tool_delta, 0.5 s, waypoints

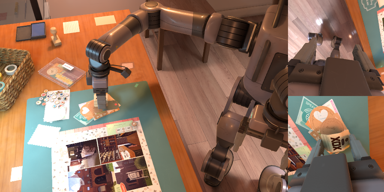R -148 758 702, -5 100 -1, -10 1 100, 66. L 264 561 351, 0 100 0, -90 0 43, 94. Camera 1547, 0 73 68, 100 0 0

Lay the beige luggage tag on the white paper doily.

R633414501496534510499 L500500500
